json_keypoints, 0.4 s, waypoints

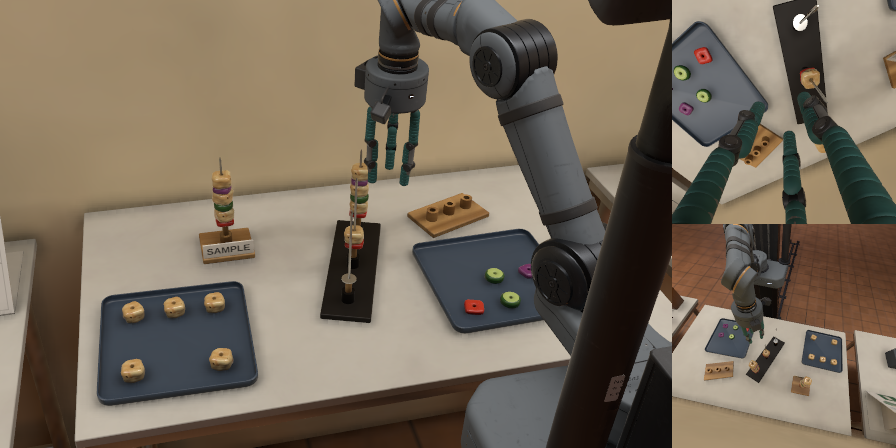R 613 150 226, 2 0 -100, -18 98 0, 47. Base. Camera -481 524 939, 79 -20 -58, -23 -97 2
{"arm": {"points": [610.9, 149.6, 345.6, 619.3, 116.9, 225.6, 607.1, 183.0, 225.6]}, "base": [0.0, 0.0, 0.000]}

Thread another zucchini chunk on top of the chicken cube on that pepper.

{"arm": {"points": [572.8, 30.6, 266.8, 579.6, -3.5, 146.7, 566.9, 65.4, 146.8]}, "base": [-0.1, 0.0, 0.000]}
